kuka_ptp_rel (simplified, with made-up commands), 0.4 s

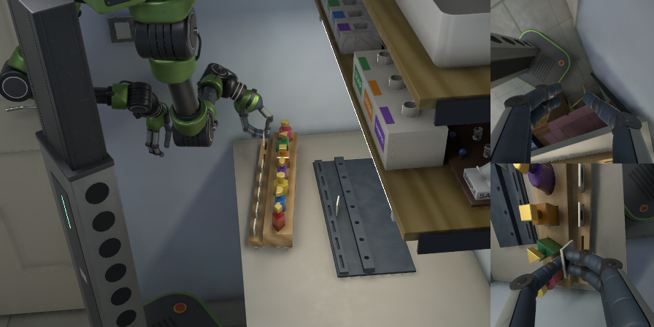R joints -51 18 71 -59 -91 -96, 489 61 923, 19 -29 -94, -78 53 -32, 0, tips 0 -17 146, 12 -1 141, -12 -1 140. L joints -27 -48 127 -38 -61 -110, 213 220 896, 0 -1 -100, 87 50 0, 31, tips 0 25 146, 12 -23 147, -12 -24 147. Torso joints 756. Base. Camera -478 -1453 2108, 41 70 -59, 84 -54 -5

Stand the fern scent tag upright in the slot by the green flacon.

R: PTP_REL {A1 -0.24, A2 2.42, A3 -10.19, A4 -0.41, A5 3.12, A6 6.68}
L: GRIP(31.5)
